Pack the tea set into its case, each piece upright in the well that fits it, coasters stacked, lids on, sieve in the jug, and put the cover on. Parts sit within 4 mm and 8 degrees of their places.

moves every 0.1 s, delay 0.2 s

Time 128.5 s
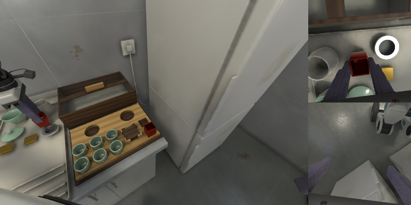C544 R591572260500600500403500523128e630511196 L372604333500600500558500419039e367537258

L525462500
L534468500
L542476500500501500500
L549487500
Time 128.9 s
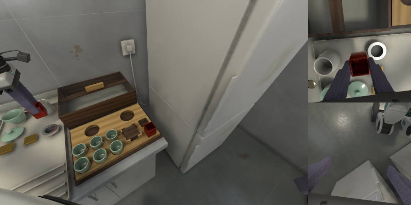C544 R591572260500600500403500523128e630511196 L382588333500600500558500419039e368537261

L552496500
L553500500499501499500
Re500500500 L553501500e511501524
L553501500
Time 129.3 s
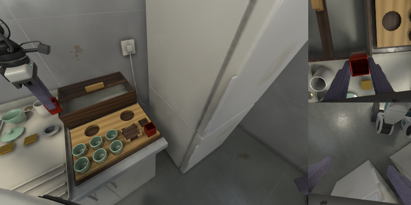C544 R591572260500600500403500523128e630511196 L404585334499600500557501418039e371539270

L553500500500501499500
L553501500
L553502501500501500500
L552505501
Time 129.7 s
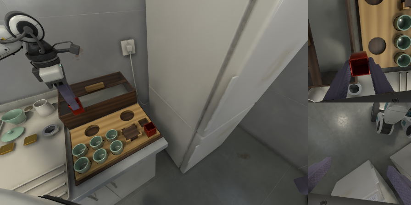C544 R591572260500600500403500523128e630511196 L427585334500600500556500417039e378540282

L552507500500501499500
L552509500500501499500
L552510500e529498526
L552510500500501499500e530493524
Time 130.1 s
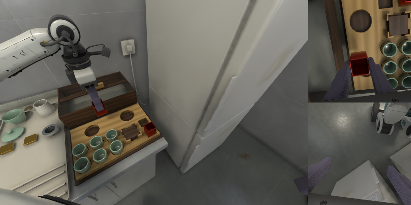C544 R591572260500600500403500523128e630511196 L450588334499600500555500417039e390542296

L552509500e535498524
L552510500e539504523
L551511501501501500500e539504520
L545514500
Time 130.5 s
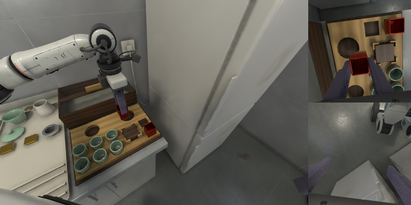C544 R591572260500600500403500523128e630511196 L473593334500600499554500416039e405541307

L536517500
L521518500500500499500
L508514500
L501508500
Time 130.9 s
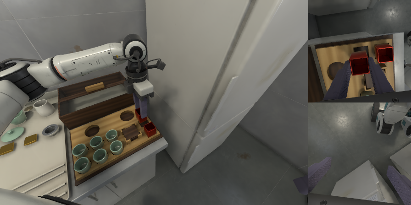C544 R591572260500600500403500523128e630511196 L488600334499600500554500416039e418544312

hold
hold
hold
L499503498500501500500
L499508497
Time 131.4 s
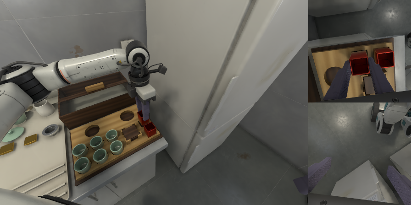C544 R591572260500600500403500523128e630511196 L489602334500600500554500416039e418545312

L499511498500501500500
L500512499
L500511500
L500510500
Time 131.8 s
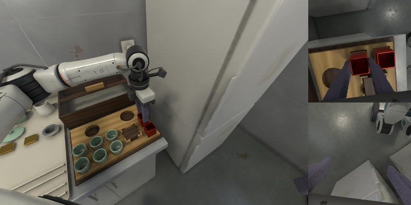C544 R591572260500600500403500523128e630511196 L489606333500600500552500415039e417547311

hold
L500505500
hold
hold
L500505500500500500510
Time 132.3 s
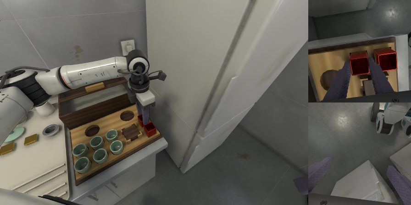C544 R591572260500600500403500523128e630511196 L489608334500600500552500415039e417548311

L500505500500500500508
hold
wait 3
L500496499
L500490500
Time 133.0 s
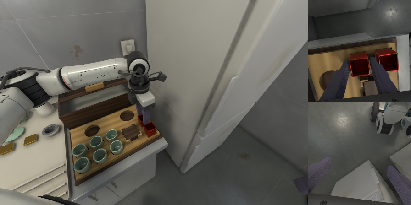C544 R591572260500600500403500523128e630511196 L489609333500600500552500415047e417549311

L500482500
L499474500
L491472498
L476477496
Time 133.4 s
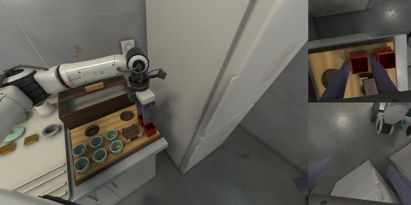C544 R591572260500600500403500523128e630511196 L488603333500600500553500415047e417545311

L462485494500500500506
L454493493
L450498492
L448500491
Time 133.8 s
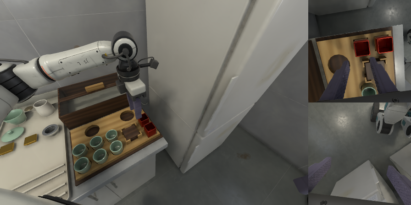C544 R591572260500600500403500523128e630511196 L476594331500600501552501415047e404543306

L448500491
L448500491
L448500491
L448500491
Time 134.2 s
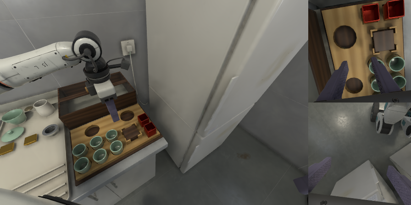C544 R591572260500600500403500523128e630511196 L454594327501600501552500415053e386542292

L448500491
L448500491
L448500492
L448500492
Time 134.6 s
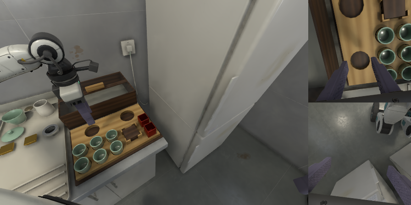C544 R591572260500600500403500523128e630511196 L431594323500600501552500415053e373540273

L448500491
L448500491
L449504491e491495465
L450511492e494498469
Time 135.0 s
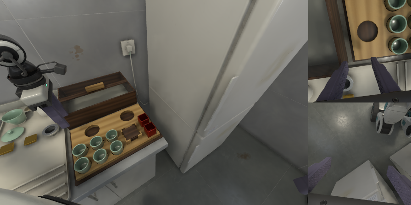C544 R591572260500600500403500523128e630511196 L408594319500600500552500415053e366536255

L452518493
L454523492
L457525492
L461524494
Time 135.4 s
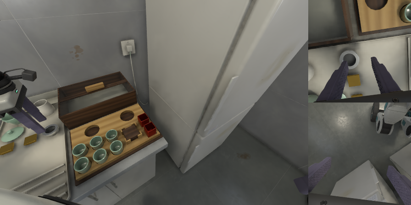C544 R591572260500600500403500523128e630511196 L387600316501600500552500415053e364534243

L469519495
L479513497
L489507498
L496502499
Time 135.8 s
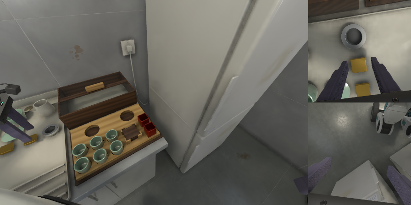C544 R591572260500600500403500523128e630511196 L372609313500600500552500415053e364533239

L499500500
hold
hold
L500505499
L501511499
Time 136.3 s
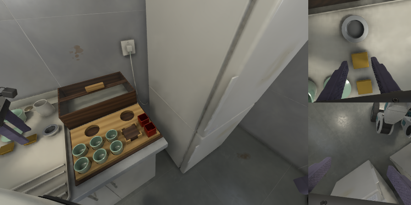C544 R591572260500600500403500523128e630511196 L370610313500600500552500415053e364533238

L501513499
L500512500500500500460
L500508499500500500460
L500504500500500500460
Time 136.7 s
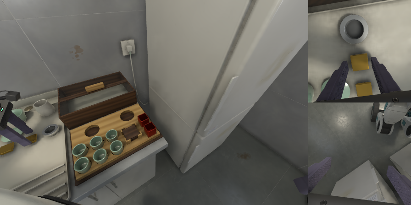C544 R591572260500600500403500523128e630511196 L370615312500600500552500415053e364533239

hold
L500500500500500500460
hold
hold
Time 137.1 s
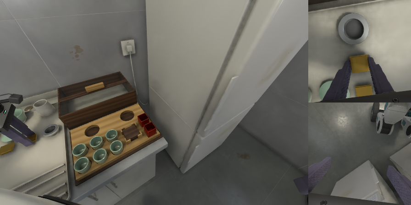C544 R591572260500600500403500523128e630511196 L370616312500600500552500415039e364533239

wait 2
L500494500
L501486500
L503477501
L508472500e500502499
L522474501e500503503
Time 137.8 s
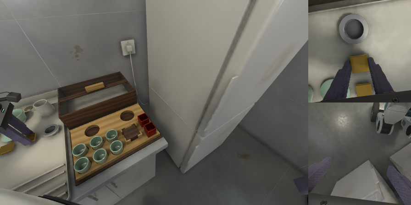C544 R591572260500600500403500523128e630511196 L370612312500600500552500415039e364532238

L536480502e500504508
L547487503
L552492503
L554494503
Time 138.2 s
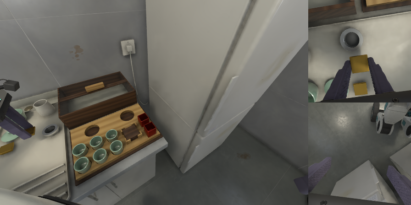C544 R591572260500600500403500523128e630511196 L382602313499600501553501415039e364534241

L554494503
L554493503
L554493503
L554493503
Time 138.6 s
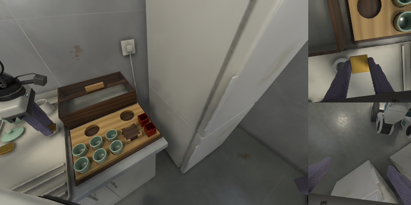C544 R591572260500600500403500523128e630510196 L405599315499600500553501415039e366536253

L554493504
L554494504e519506546
L554494503e523503546
L554493503
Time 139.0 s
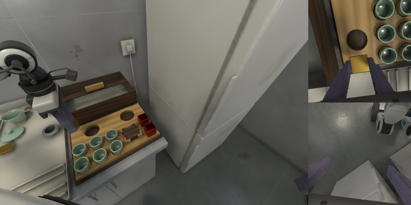C544 R591572260500600500403500523128e630510196 L429596316499600500553501415039e372540273

L554493503
L554493503
L554494504
L553494504
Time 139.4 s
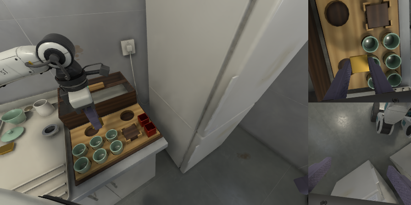C544 R591572260500600500403500523128e630511196 L452593318499600500552500415039e387541293

L554493503e546494532
L554493503e545485527
Re500499500 L553494503e546484522
L549500503
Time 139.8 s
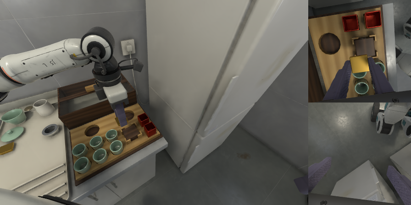C544 R591572260500600500403500523128e630510196 L476590319499600500552500415039e407538308

L542506503
L525510502
L509512501
L501508501
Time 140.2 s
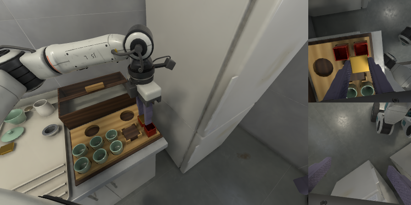C544 R591572260500600500403500523128e630510196 L496591321499600500552500415039e423537313

L500503500
hold
hold
L499505500500499500500
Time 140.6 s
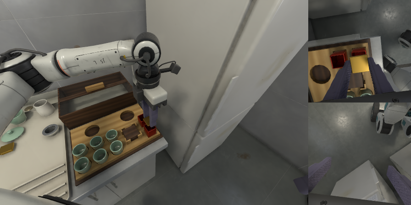C544 R591572260500600500403500523128e630511196 L497594321500600500552500415039e423538313

L499510500
L500514500
L500515500
L500513500
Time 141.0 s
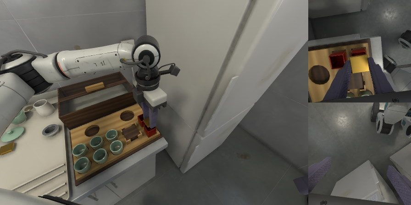C544 R591572260500600500403500523128e630511196 L497596321500600500553500415039e423540313

L500510500
L500509500
L500508500
hold
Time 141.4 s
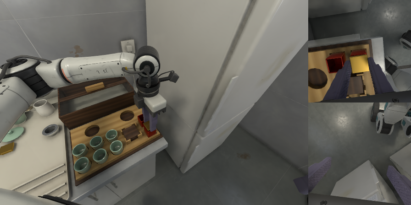C544 R591572260500600500403500523128e630511196 L497602321500600500553500415039e422543313

hold
hold
L500501500500500500510
L500501500500500500509
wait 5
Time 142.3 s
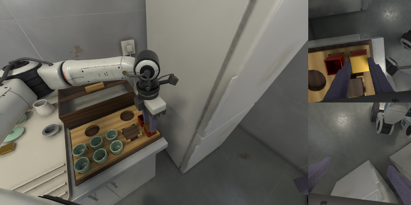C544 R591572260500600500403500523128e630511196 L497603321500600500553500415039e422543313

hold
L500496500
L500490500
L493485499500498500500
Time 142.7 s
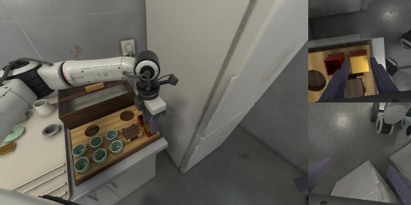C544 R591572260500600500403500523128e630511196 L497604321500600500553500415048e422543313

L482481497500494500500
L469485496500490500500
L457495495500487500500
L450503494500484500500
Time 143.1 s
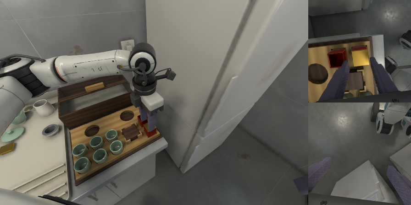C544 R591572260500600500403500523128e630511196 L491597320500600501558501419048e415540311

L447506493499483500500
L447506493499484501500
L448505493500484501500
L448505493500483501500
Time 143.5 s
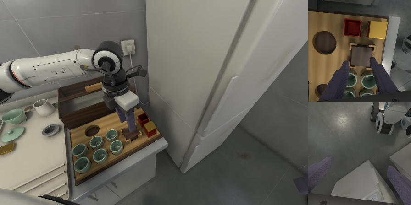C544 R591572260500600500403500523128e630511196 L469598317501600501576500435048e394541299

L447506493499483500500
L447506494499484500500
L448506494500484501500
L448505493500484501500
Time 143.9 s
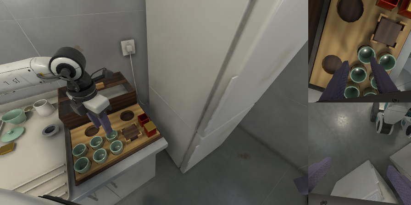C544 R591572260500600500403500523128e630511196 L446600314501600500590500456048e376541280

L448505493500483501500
L447505493500483501500
L447506494500484500500
L447506494500484500500e491496457
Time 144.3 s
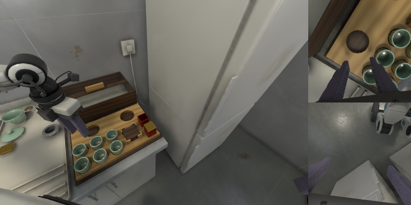C544 R591572260500600500403500523128e630511196 L424603311500600501598500480048e367537258

L448506493500483501500
L448505493500483501500
L447505493500484500500
L448505494500484500500
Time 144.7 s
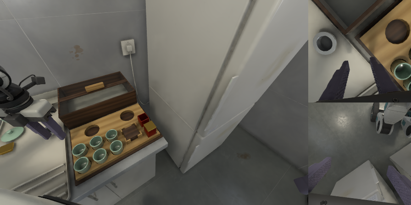C544 R591572260500600500403500523128e630510196 L401605308500600501600500505048e364535240

L448506493500484501500e501499478
L448506493500483501500e501502482
L448505493500483501500
L451505494500485501500
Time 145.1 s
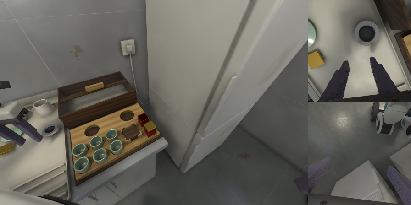C544 R591572260500600500403500523128e630510196 L378607305500600500596500529048e365534230

L458505495500487501500
L468503496500490500500
L479502497500494501500
L489501499500497501500
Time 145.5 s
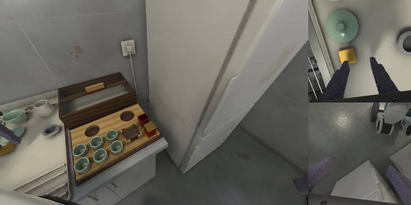C544 R591573260500600500403500523128e630511196 L358610302500600500587500549048e365534227

L496500500
L499500500
hold
hold
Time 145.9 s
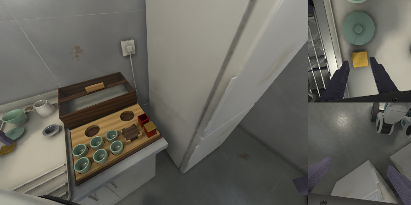C544 R591573260500600500403500523128e630511196 L353610301500600500585500553048e365533228

L500506501
L500512502
L500514502
L500513501500500500460
L500509501500500500460
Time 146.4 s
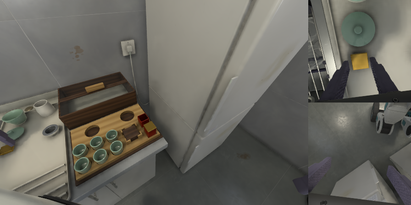C544 R591573260500600500403500523128e630511196 L353615302500600500585500553048e365533229

L500504501500500500460
L500501500500500500460
hold
hold
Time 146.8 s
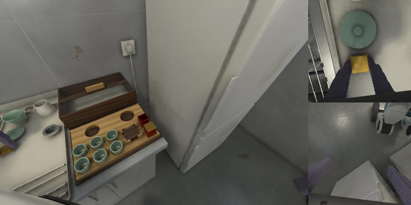C544 R591573260500600500403500523128e630511196 L353617302500600500585500553039e365533230

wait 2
L500494500e500504498
L501487500
L503477501
L507471502
L521474504
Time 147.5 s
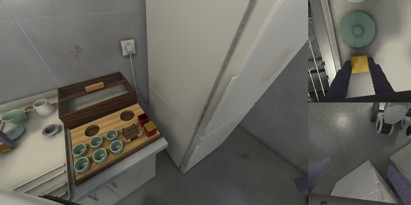C544 R591572260500600500403500523128e630511196 L354611302500600500585500553039e365534228

L536481508
L546487511500500500500
L551492512e498505514
L552494511
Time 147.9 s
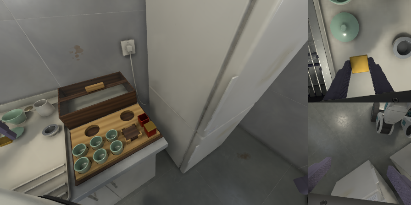C544 R591572260500600500403500523128e630510196 L368602306499600501585500553039e365533230

L552494512
L553495512
L553494513
L553494512
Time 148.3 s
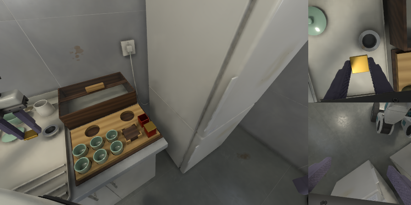C544 R591573260500600500403500523128e630511196 L391599311499600501585500553039e364535240

L553494512
L553494512
L553494512
L552494512
